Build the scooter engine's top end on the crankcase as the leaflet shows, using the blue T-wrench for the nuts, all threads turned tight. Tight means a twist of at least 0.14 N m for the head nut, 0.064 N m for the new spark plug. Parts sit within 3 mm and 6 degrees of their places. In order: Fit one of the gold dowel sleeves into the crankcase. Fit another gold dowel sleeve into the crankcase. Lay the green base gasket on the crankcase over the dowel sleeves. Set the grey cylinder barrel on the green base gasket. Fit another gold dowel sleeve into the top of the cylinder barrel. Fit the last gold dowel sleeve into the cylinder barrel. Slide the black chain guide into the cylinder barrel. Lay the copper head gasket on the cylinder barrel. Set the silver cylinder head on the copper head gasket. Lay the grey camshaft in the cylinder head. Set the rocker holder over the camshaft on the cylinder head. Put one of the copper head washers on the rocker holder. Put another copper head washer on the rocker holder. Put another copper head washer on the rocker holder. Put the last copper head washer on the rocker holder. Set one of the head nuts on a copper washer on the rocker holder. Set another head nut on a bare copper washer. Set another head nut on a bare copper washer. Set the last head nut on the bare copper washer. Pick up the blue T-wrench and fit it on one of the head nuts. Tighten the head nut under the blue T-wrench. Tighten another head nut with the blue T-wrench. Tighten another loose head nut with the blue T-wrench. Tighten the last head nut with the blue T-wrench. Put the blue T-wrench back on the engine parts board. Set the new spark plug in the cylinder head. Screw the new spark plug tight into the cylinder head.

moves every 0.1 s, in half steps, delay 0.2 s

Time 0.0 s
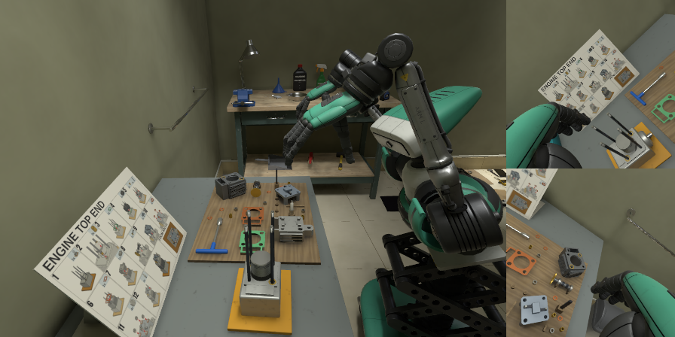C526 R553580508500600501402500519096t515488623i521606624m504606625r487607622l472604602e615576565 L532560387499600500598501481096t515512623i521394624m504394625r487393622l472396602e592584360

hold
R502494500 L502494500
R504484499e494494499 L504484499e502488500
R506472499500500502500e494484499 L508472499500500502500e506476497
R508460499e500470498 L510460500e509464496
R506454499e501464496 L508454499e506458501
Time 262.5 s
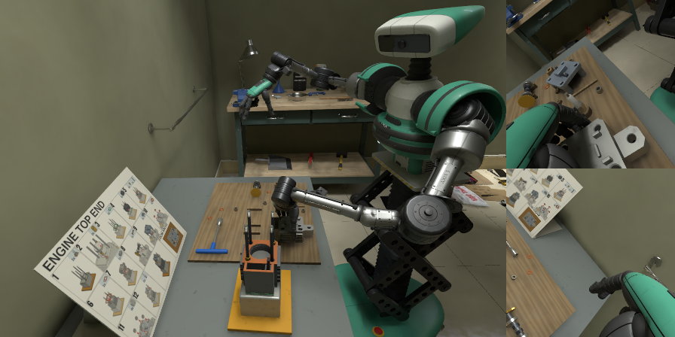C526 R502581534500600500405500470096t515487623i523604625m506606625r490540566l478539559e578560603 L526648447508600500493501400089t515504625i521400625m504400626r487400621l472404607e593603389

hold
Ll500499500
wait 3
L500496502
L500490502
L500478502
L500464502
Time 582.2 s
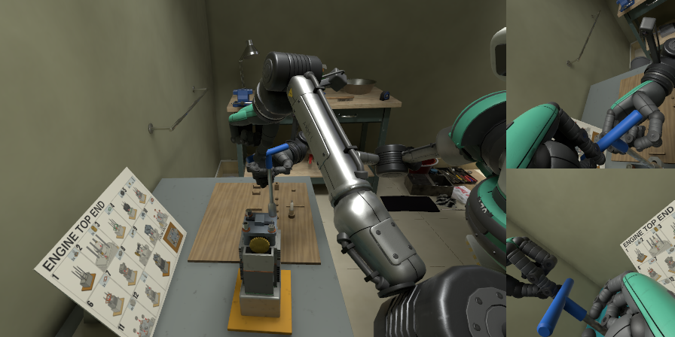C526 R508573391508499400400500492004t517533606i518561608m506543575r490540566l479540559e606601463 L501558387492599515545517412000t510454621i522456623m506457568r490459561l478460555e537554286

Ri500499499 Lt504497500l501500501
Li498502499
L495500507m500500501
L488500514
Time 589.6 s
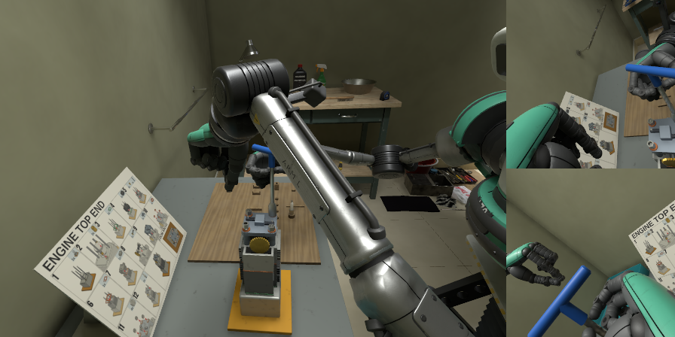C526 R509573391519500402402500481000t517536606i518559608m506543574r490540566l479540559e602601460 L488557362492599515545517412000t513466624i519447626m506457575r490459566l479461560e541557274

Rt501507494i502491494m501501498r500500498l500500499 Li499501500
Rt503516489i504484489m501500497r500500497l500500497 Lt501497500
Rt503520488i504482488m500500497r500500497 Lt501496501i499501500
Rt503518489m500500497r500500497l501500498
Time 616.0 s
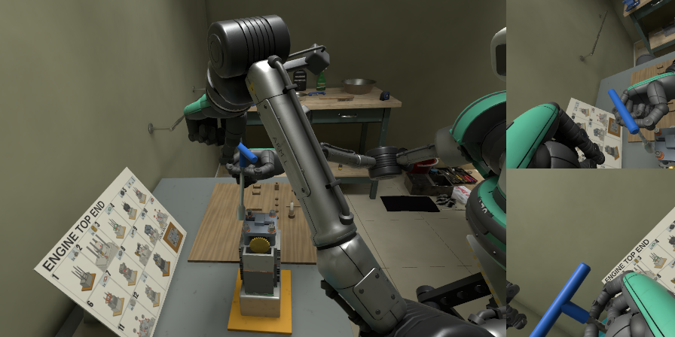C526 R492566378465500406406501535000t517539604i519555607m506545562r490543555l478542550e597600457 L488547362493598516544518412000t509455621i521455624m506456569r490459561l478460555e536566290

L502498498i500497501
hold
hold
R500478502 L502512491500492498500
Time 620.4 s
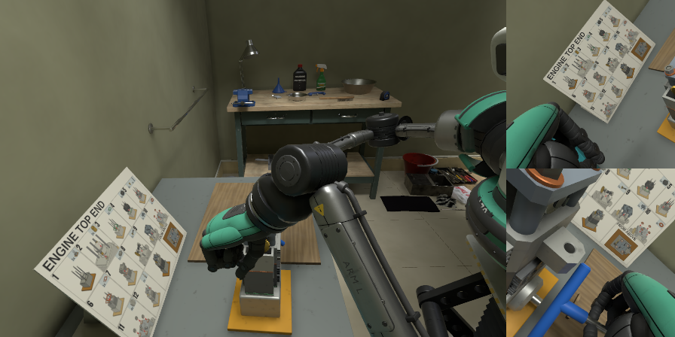C526 R508635422507600503400507502000t518538605i519555607m506545562r490543555l478542550e599577470 L493581335500600500589500454000t509455621i521454624m506456569r490459561l478460555e550586268

R502506500
hold
hold
hold
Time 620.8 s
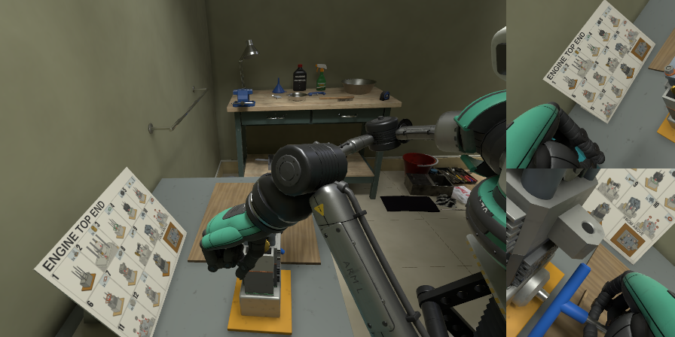C526 R508640422506600503400506502000t518538605i519555607m506545562r490543555l478542550e599580469 L493581335500600500589500454000t509455621i521454624m506456569r490459561l478460555e550586268

R500498500
B502499499
B507496497
B514492495
B520489493
Li500498501 B526485490
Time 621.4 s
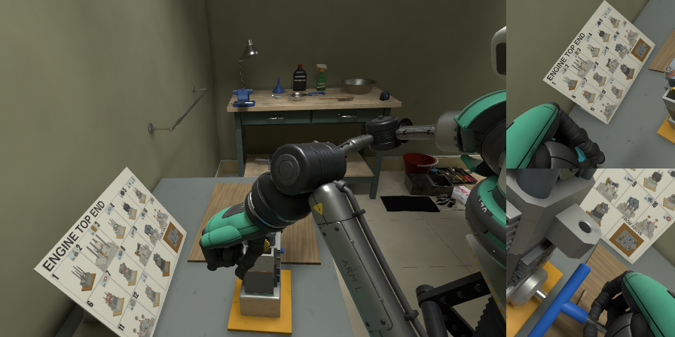C526 R507639424506600503400506502000t518538605i519555607m506545562r490543555l478542550e598580472 L492581336500600500588500453000t509455621i521454624m506456569r490459561l478460555e547586271

Lt502500501 B532482488
B535480487
B536479486
B537479486
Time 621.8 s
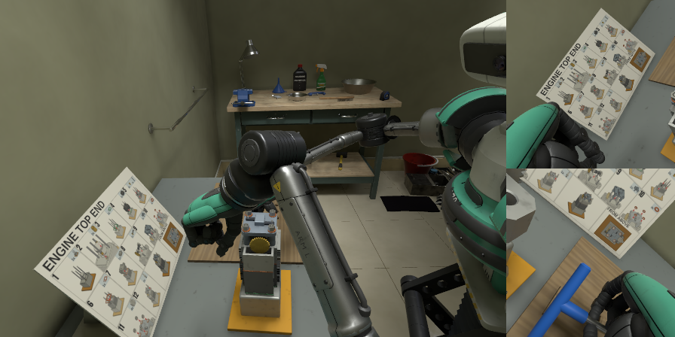C526 R499640438506600503400506505000t518538605i519555607m506545562r490543555l478542550e591580484 L481581351500600500587500451000t510455621i521453624m506456569r490459561l478460555e534586285

B536480486
B532481487
B527484490
B522488492
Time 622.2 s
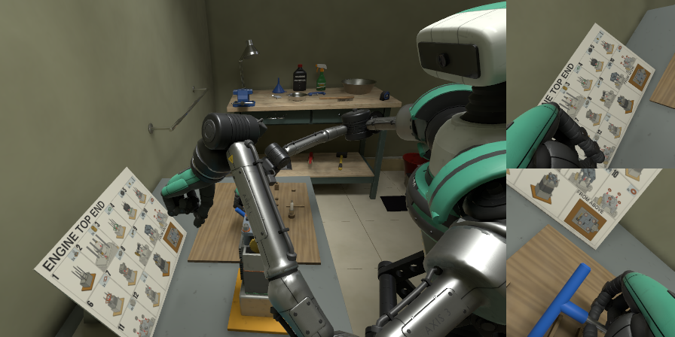C526 R490640457507600503401506510000t518538605i519555607m506545562r490543555l478542550e585580499 L468581371500600500585500447000t510454621i521453625m506456569r490459561l478460555e519586302

B516491494
B508495497
hold
hold
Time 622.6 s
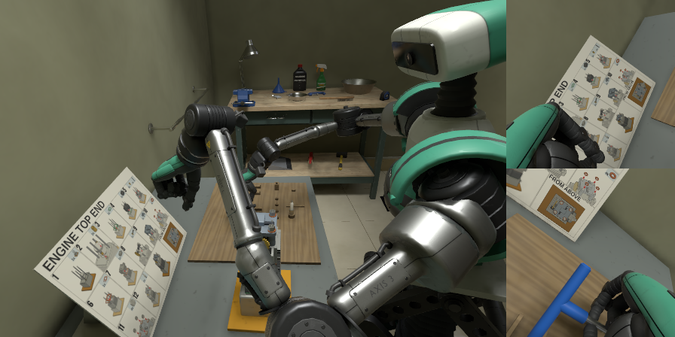C526 R486640468507600502401507512000t518538605i519555607m506545562r490543555l478542550e582580505 L462581382500600500584500445000t510454621i521453625m506456569r490459561l478460555e513586310

hold
hold
hold
hold
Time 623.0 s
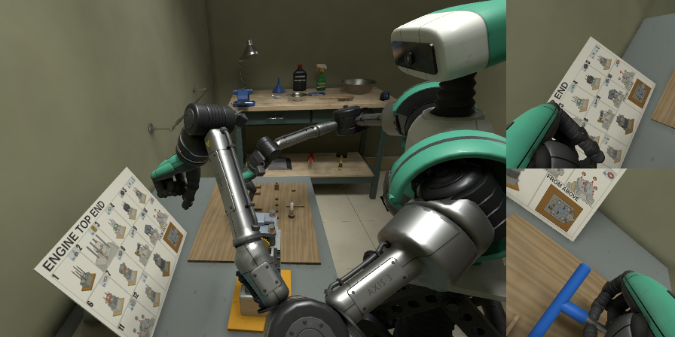C526 R486640467507600503401506512000t518538605i519555607m506545562r490543555l478542550e582580505 L463581382500600500584500445000t510454622i521453625m506456569r490459561l478460555e513586310

hold
R499496496
R491498485
R479498474
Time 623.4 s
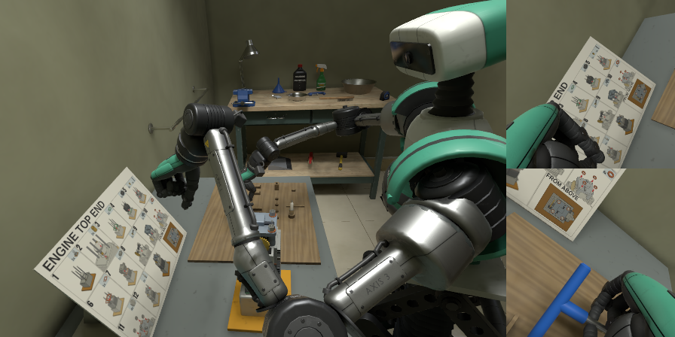C526 R486640467507600502401506512000t518538605i519555607m506545562r490543555l478542550e582580505 L462581382500600500584500445000t510454621i521453625m506456569r490459561l478460555e513586310

R465498456
R454498442
R448498430 Li499499500
R445496427500500500500
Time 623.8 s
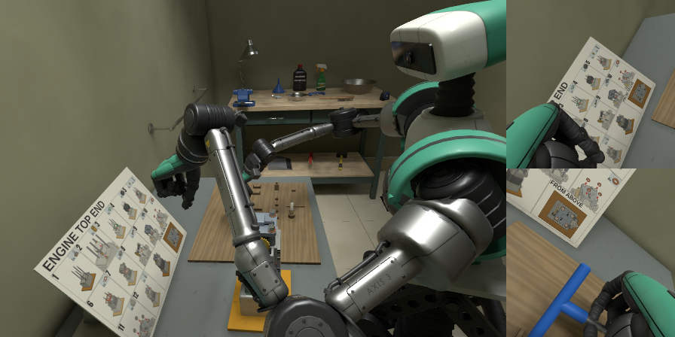C526 R481640460507600502401507512000t518538605i519555607m506545562r490543555l478542550e573582499 L462581382500600500584500445000t510454622i521453625m506456569r490459561l478460555e513586310

R446496429e440496440
R451498434
R462498450
R473498466
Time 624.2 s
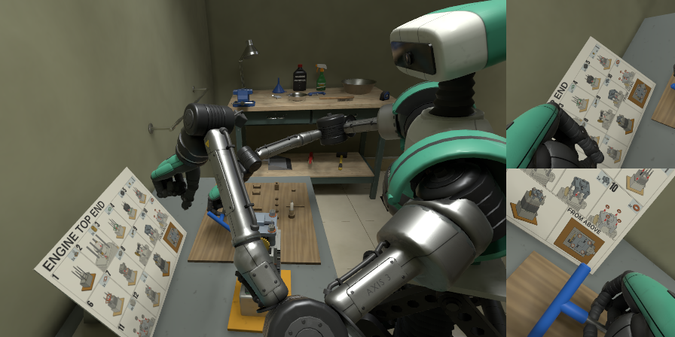C526 R469640445508600502401507512000t518538605i519555607m506545562r490543555l478542550e560582486 L462581382500600500584500445000t509454622i520453624m506456569r490459561l478460555e513586310

R486496482
hold
Li501499500
hold
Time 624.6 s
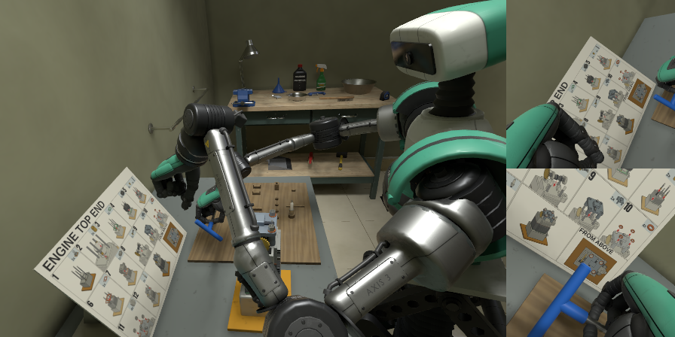C526 R464640438507600503401507512000t518538605i519555607m506545562r490543555l478542550e557582481 L462581382500600500584500445000t509454622i520453624m506456569r490459561l478460555e513586310

R500502500
R500514500500498500500 Li500499501
R500530502498496500500
R500540502498496500500
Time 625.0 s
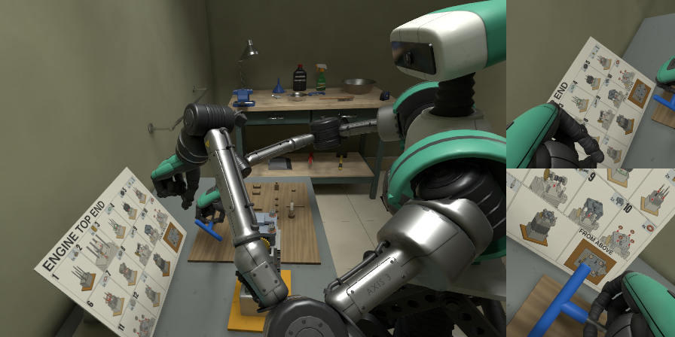C526 R464640438507600502401507512000t518538605i519555607m506545562r490543555l478542550e557583481 L462581382500600500584500445000t510454621i521452624m506456569r490459561l478460555e513586310

R501542504498496500500t505518490
R500534502
R500526502
R500516498498500500500
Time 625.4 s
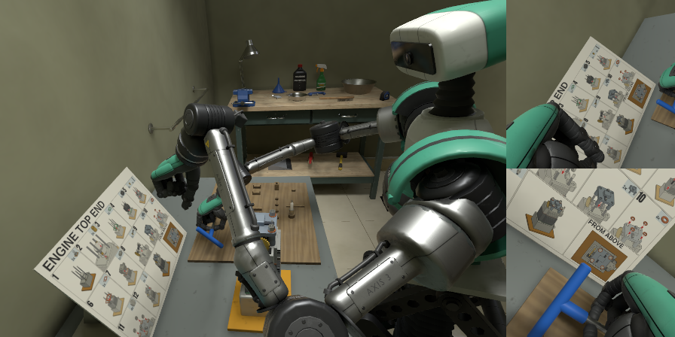C526 R464649439507600501401507508000t519538605i519555607m506545562r490543555l478542550e558587480 L462581382500600500584500445000t510454622i521452625m506456569r490459561l478460555e513586310

R500514500
R500514500
R500514500t501515492i503486490
R500508500t500505498i501495497
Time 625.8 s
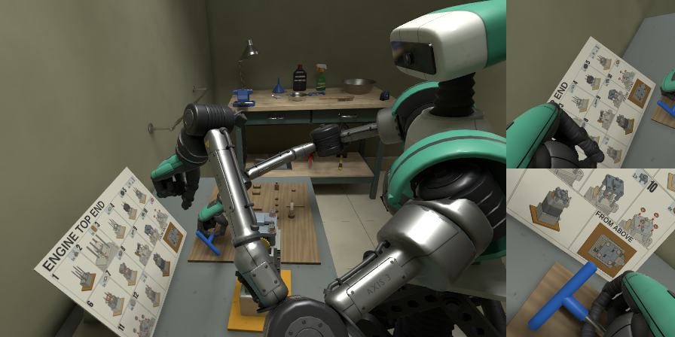C526 R464653439507600501401507508000t521538606i519554606m506545562r490543555l478542550e558589479 L462581382500600500584500445000t510454622i521452625m506456569r490459561l478460555e513586310

Rt500499500i500499500
Ri500501500
Rt500498500i500501499
Ri500501499
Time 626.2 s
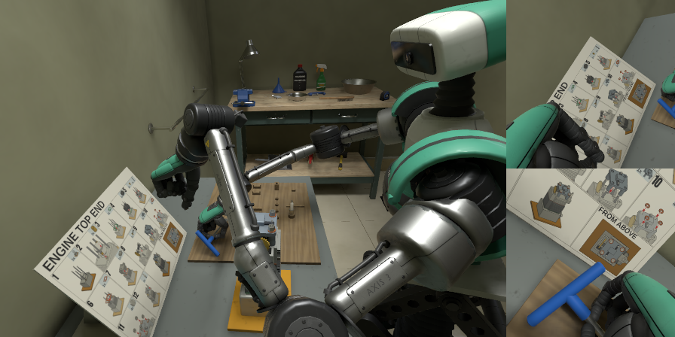C526 R464655439507600500401507508000t521536606i519556607m506545562r490543555l478542550e558589478 L462581382500600500584500445000t510454622i521452625m506456569r490459561l478460555e513586310

Ri500502500m500499502r500499501l500499501
Rt498499500i499503501m500499506r500499502l500499503
Rm500498507r500498506l501498506
R502504500t498499500i500502501m500499507r500499504
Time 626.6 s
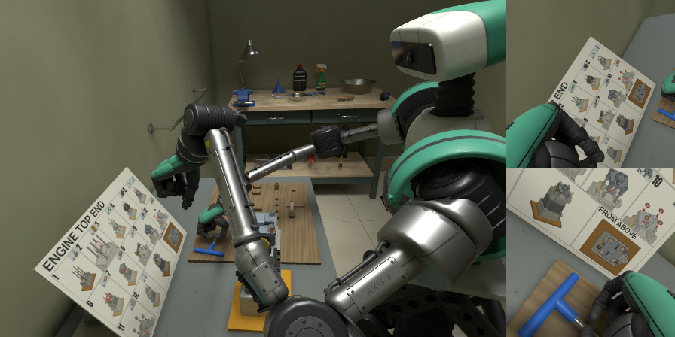C526 R464655439507600501401507508001t521535606i519558607m506544564r490543556l478541551e558589478 L462581382500600500584500445000t510454622i521452625m506456569r490459561l478460555e513586310

R502508500m500500502r500499506l500500502
R500512500i500501500m500500502r500499505l500500502e497498496
R500512500m500501503r500499503
R500510500r500500502
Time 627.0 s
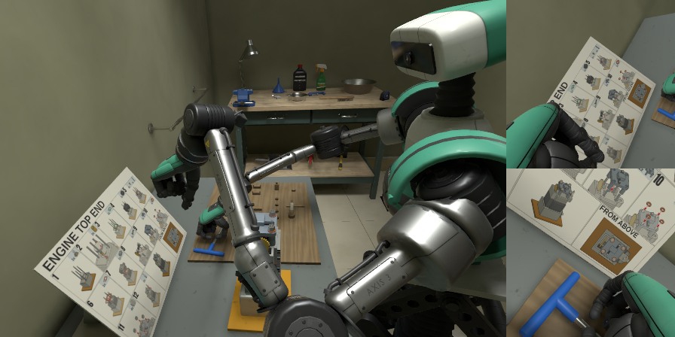C526 R464656439507600501401507508003t518534606i519560608m506543571r490541563l478540556e558589478 L462581382500600500584500445000t510454622i521452625m506456569r490459561l478460555e513586310

R502510500r500500501l501500502
R500510500t499500500m500500501
R500512500 Lt503500501
R500512498
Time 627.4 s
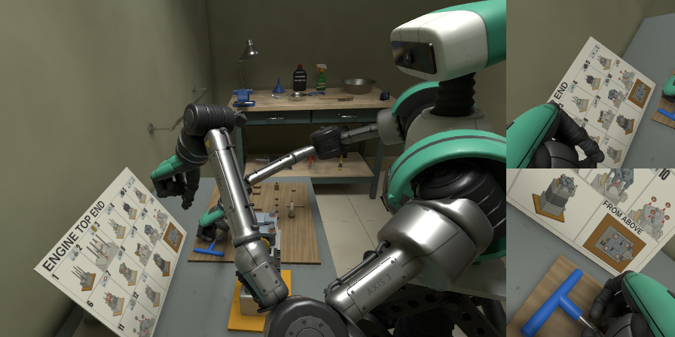C526 R464659439507600501401507508004t518534606i518561608m506544574r490540566l479539559e558590477 L462581382500600500584500445000t510454622i521452625m506456569r490459561l478460555e513586310

R502510498 Li499500500
Lt502501500
Rt500496501i499504502 Li499499500r500500501l500500501
R502508500t500491502i498510502 Lt502502500i500499500m500500501
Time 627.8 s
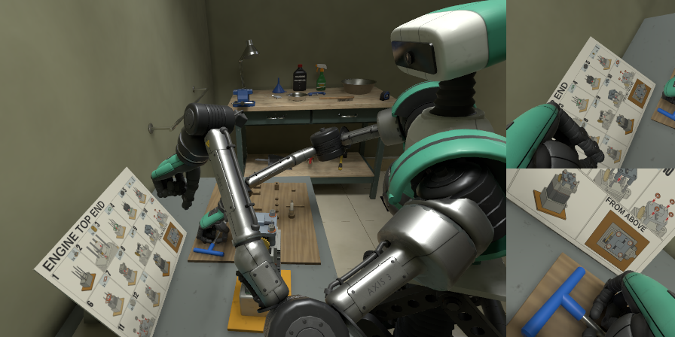C526 R464660439506600500401506508003t517534606i518560606m506543574r490540566l479539559e558590477 L463581382500600500584500445000t510454622i521452625m506456569r490459561l478460555e513586310

Rt500492501i498511502 Li500498501m500500502r500500502
Ri498512503 Li501498501l501501501
R500506502502500498500t500498499i498510502 Lt503499500
Rt500500499i498508503 Lr500500499l501500500
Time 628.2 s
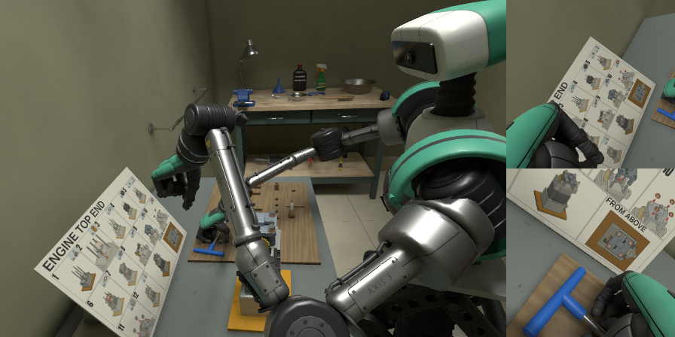C526 R464660439506600500401506508014t517526607i518566606m506543574r490540566l479539559e558591477 L463581382500600500584500445000t509456622i520453625m506456570r490459562l478460556e513586310

R500508502 Li500499500m500500499
Li500501500m500500498l500499499
Ri499505503 Li500500501r500500499l500500499
Ll500500499
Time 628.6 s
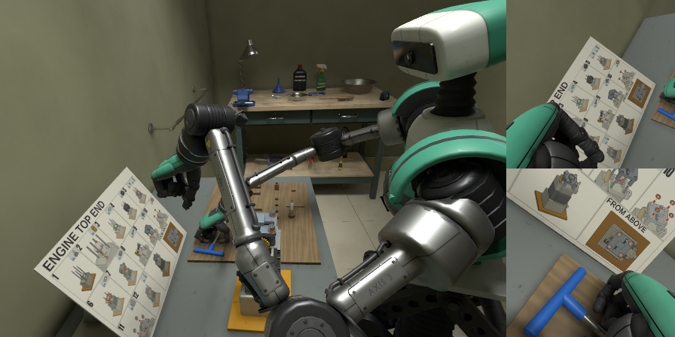C526 R464660439506600501401506508016t517525606i517570606m506543574r490540566l479539559e558591477 L463581382500600500584500445000t510455622i521452625m506456570r490459562l479460556e513586310

Ri499504504
hold
hold
Ri499504504 Lm500500501
Ll500500501
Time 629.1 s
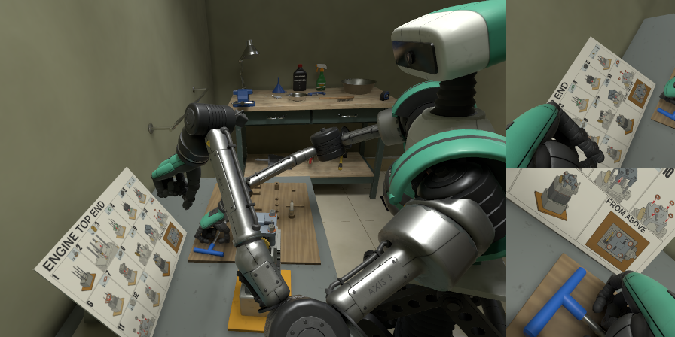C526 R464660439506600501401506508016t517525606i517569608m506543574r490540566l479539559e558590477 L463581382500600500584500445000t510455622i521453625m506456569r490459561l478460556e513586310

Lt502500500
hold
hold
Ll501500500
Ri499504503
hold
Lm500500499l500500499
hold
hold
hold
hold
hold
Ri499503503
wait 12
Lt501501500i501497501
Lt500509502i501485504m500501510
Lt498529505i502464505m499491535r500500501l501500501
Lt502549502i504451500m499464551r500500502l500500502
Lt504543499i504457495m501441542r500501504l501501503
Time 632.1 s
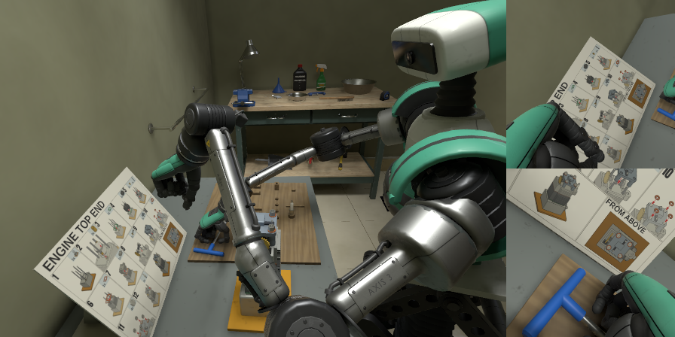C526 R464660439506600501401506508016t517525606i517569608m506543574r490540566l479539559e558590477 L463581382500600500584500445000t510461623i522443627m506458576r490459561l478460555e513586310

Lt504526497i502475495m501449519l500501503
Lt502513497m500475503r500500502l500500502
Li499497499m500490499r500500501l500500501
Lt501503499
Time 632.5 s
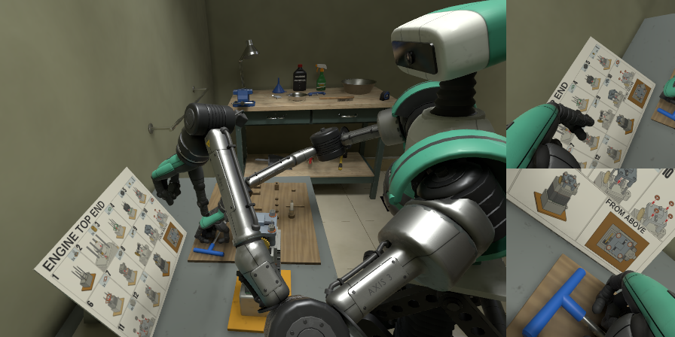C526 R464660439506600501401506508016t517525606i517569608m506543574r490540566l479539559e558590477 L463581382500600500584500445096t513509624i526395625m506400626r490460565l479461559e513586310

Le500490490
Lt501500500e503466471
Le506448456
Lt501499500i499501500e508442458
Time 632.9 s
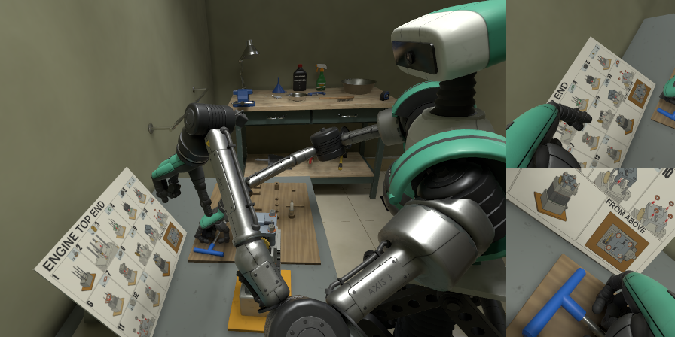C526 R464660439506600501401506508016t517525606i517569608m506543574r490540566l479539559e558590477 L463581382500600500584500445096t514513623i525393624m506394625r490460566l479461559e513583307

L498502498e509444464
Le510446468
Le511450471
Le510454478
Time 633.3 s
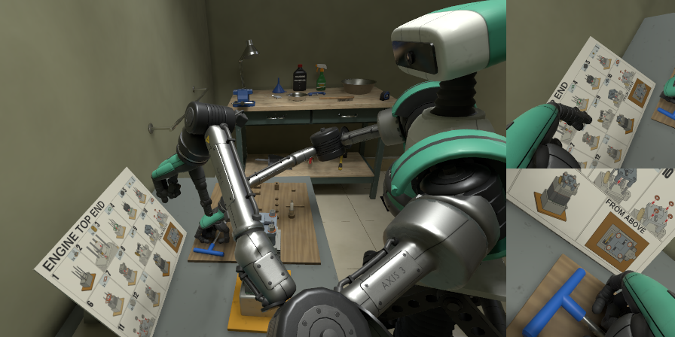C526 R464660439506600501401506508016t517525606i517569608m506543574r490540566l479539559e558590477 L463581382499600499583500445096t515512623i524395624m506394625r490460566l479461559e514573301

Le509458484
Le511458484
L498500498e510460488
Le510466488
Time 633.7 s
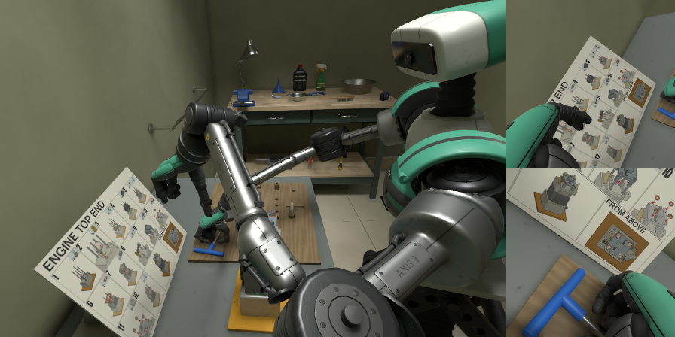C526 R464660439506600501401506508016t517525606i517569608m506543574r490540566l479539559e558590477 L463581382500600499583500445096t515512623i524395624m506394625r490460566l479461559e517561295

Ri499503502 L500500500502498500500e509466492
Le509466492
Re501500496 L498500500e509466494
Re500502500 Le509466496
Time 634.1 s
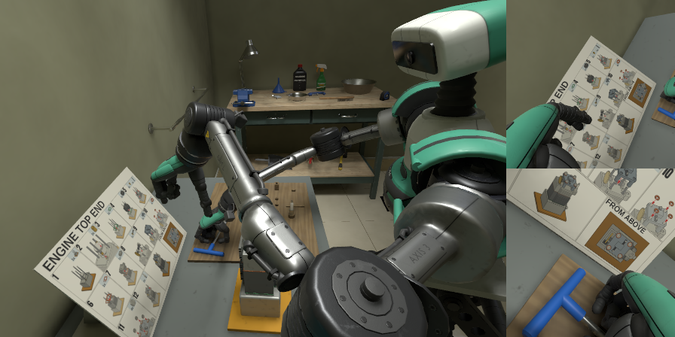C526 R464660439506600501401506508016t517525606i517569608m506543574r490540566l479539559e558590476 L463581382500600500584500445096t515512623i524395624m506394625r490460566l479461559e519553293

Le510466498
Le510468498
hold
Le502488502
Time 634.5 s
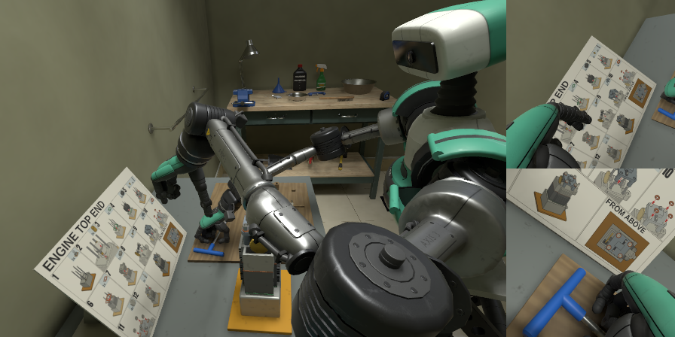C526 R464660439506600501401506508016t517525606i517569607m506543574r490540566l479539559e558590477 L463581382499600500584500445096t515512623i524395624m506394625r490460566l479461559e521546293

hold
hold
hold
hold
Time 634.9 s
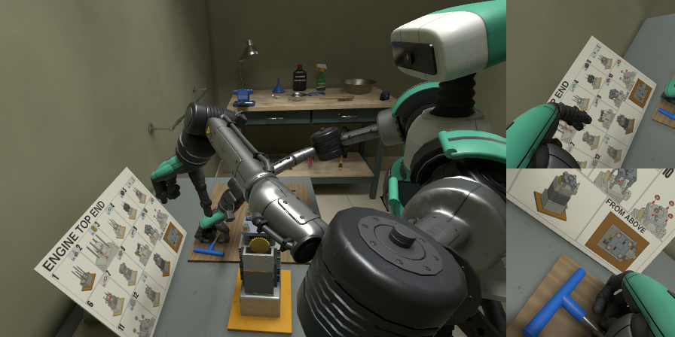C526 R464660439506600501401506508016t517525606i517569607m506543574r490540566l479539559e558590477 L463581382499600500584500445096t515512623i524395624m506394625r490460566l479461559e521545293

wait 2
R502490502 L503512514500498498500t500497501i500503501m500503500
R502468502 L506524531500496498500t500494502i500506501
R501448504i500500501 L509540549500492500500m500505500
R508436509i501498498 L514552563500490502500t500491502i500503501m500502500
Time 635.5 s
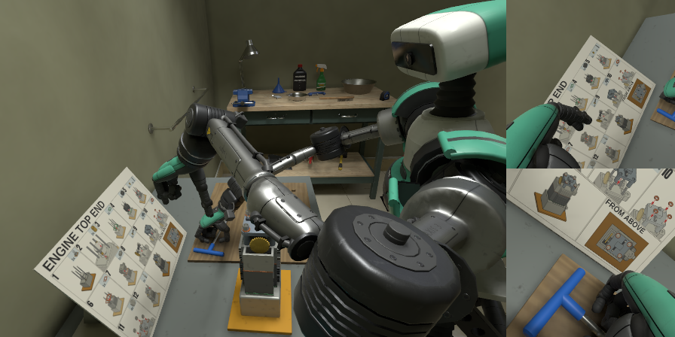C526 R464657439507600501401507508017t517525606i516571610m506543574r490540566l479539559e558589478 L463583385500600500584500446096t515509623i524398625m506396625r490460566l479461559e520544295

R523430526500502500500i501497498 L518560572500488500500t500479502i499509502m500508501r500499498l500500498
R536426542e532468561 L518560576500488500500t500496500i500506500m500505500r500500501l501500500e461488564
R545426555500502500500e541466567 L517562578500488502500t500501499i500508499m500509500r500500501l500500501e461490573
R550426560498504500500e549468566 L517562578500488502500t500502499i500507499e464498576
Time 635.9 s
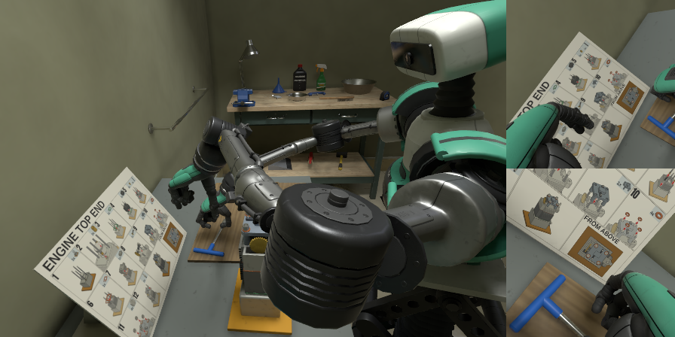C526 R468642444506600501401506509016t517525606i517569608m506543574r490540566l479539559e562584487 L466596400501600500589499454074t515494626i523407626m506403626r490460565l479461558e512543306

R552424561498504502500e555466563 L517562576500488500500t500493499i500504500m500510500e467506582
R552422561500504502500 L518562574500488500500t500491499i500506500m500512500e470510587
R552424561500504500500 L518562574500488502500t500491500m500511500
R550424562500504500500 L517562576500488502500t500490500i500506500m500505500
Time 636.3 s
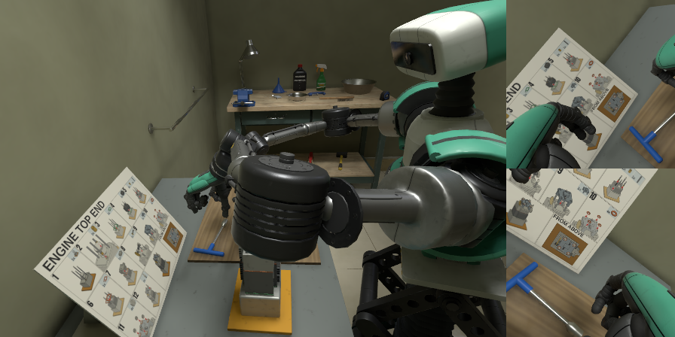C526 R479626457504600501401504512016t517525606i517568608m506543574r490540566l479539559e573576501 L470609417501600499592499462062t515492624i523414626m506415625r490460566l478461560e505543324

R552428561500504500500 L517564576500488502500t500490500i500509500m500505500
R552424561500504500500 L517562576500490502500t500490500i500512500m500508500e493526591
R552424559498504500500 L516558574500490502500t500492500i500511500m500511500
R552424561498504500500 L515554568500490502500t500492498i500504499m500505498r500500499l501500499
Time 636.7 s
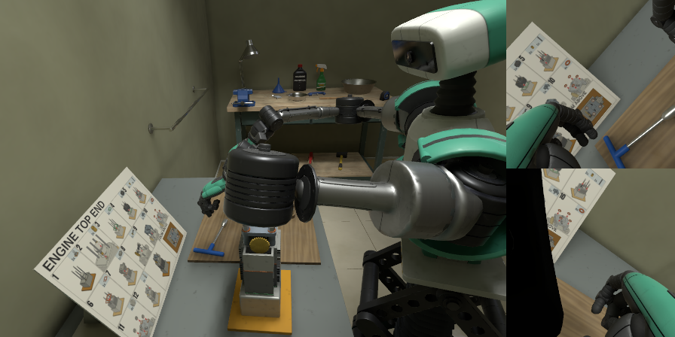C526 R488612469503600501401503515016t517525606i517568608m506543574r490540566l479539559e583572508 L473622431500600499595499469044t515481624i523423626m506422626r490460566l478461560e501548338

R550422562500504500500 L512542553500492502500t499500500i500502500m500502500r499500500l501500500
R550422560500504502500 L509530535500494500500t500498500i500504500m500503500
R550426558 L503514518502496500500t501489498i499507499m500507499r500500499l500500499
R547432554500502500500 Lt500499500i500501500m500501500r501500500l500500501
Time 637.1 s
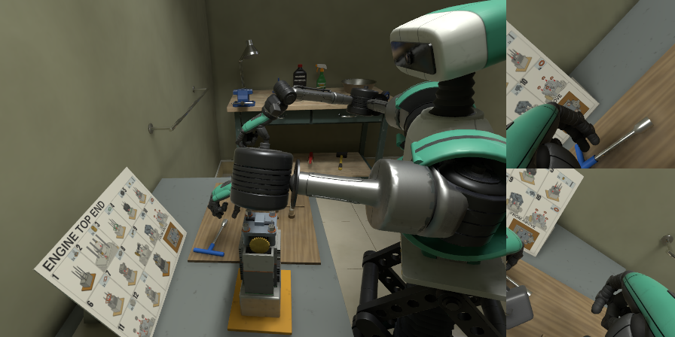C526 R500594483501600500402501519016t517525606i517568608m506543574r490540566l479539559e599565515 L476633446500600499597500476029t515475624i523431625m506431625r490460566l479461560e502556358

R539444544500504500500 Lt500496499i500503499m500502499l500500499
R526460530 Lt501486496i500508498m500507498r500499498l500500498
R513480516 Lt500499500i500501500m500501500r499500500l501500500
L500500500t499507502i501496501m500497501l500500501
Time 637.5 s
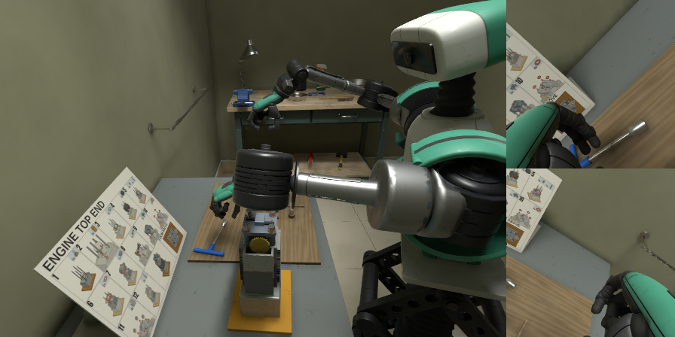C526 R508582493500600500402500521016t517525606i517568608m506543574r490540566l479539559e608561517 L476633446500600500597500476014t516465622i523438624m506436624r490460565l479461558e502556359

hold
Lm500498501r500500501
hold
B498497501
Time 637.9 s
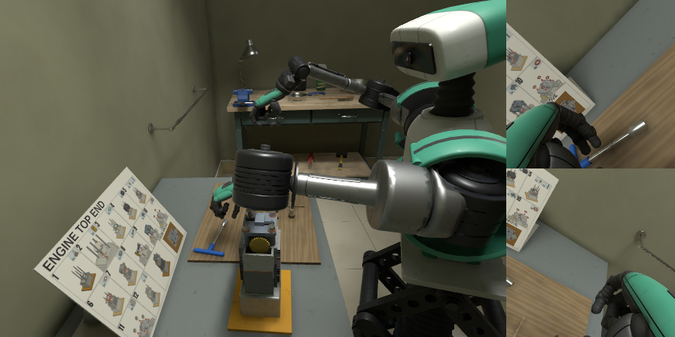C526 R509581494501600500402501521016t517525606i517568608m506543574r490540566l479539559e608561517 L476634446500600500597500476023t515472624i524434625m506433625r490460566l478461559e502556359

B495492503
B490487505
B486482507
B483477508
B480472510
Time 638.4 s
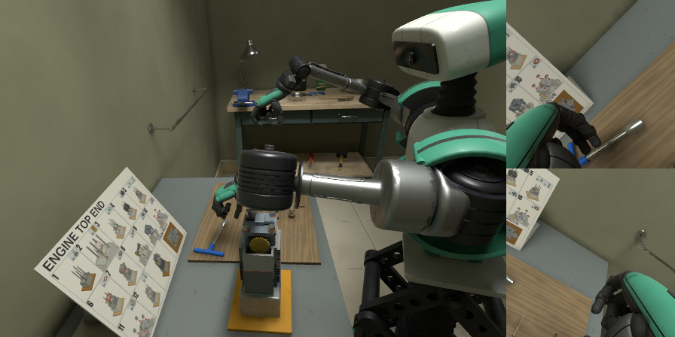C526 R511581495501600500402501520016t517525606i517568608m506543574r490540566l479539559e612561520 L479634447501600500597499477024t515472624i524434625m506433625r490460566l478461559e508556361

B477468512
B474465513
B472463514
B471461515
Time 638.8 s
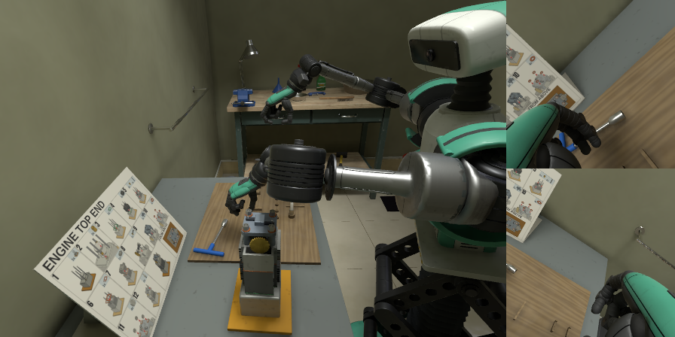C526 R521581500501600500401501517016t517525606i517568608m506543574r490540566l479539559e621561529 L491634452500600500598500481024t515472624i524434625m506433625r490460566l478461559e524556366

B471459515
B470459515
B470459515
B471460514
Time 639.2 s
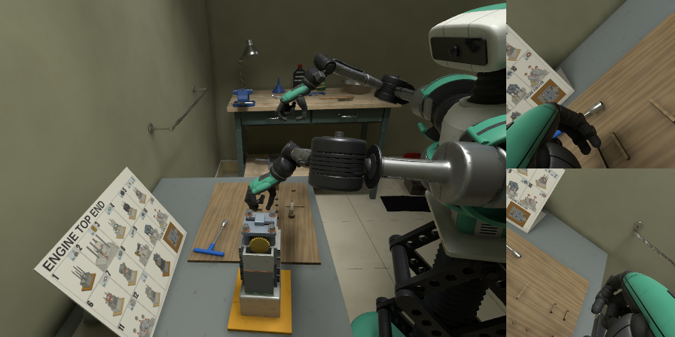C526 R535581508501600500401501512016t517525606i517568608m506543574r490540566l479539559e633561541 L507633458500600500599500485024t515472624i524434625m506433625r490460566l478461559e543556374

B473463514
B475466513
B477469512
B480473510
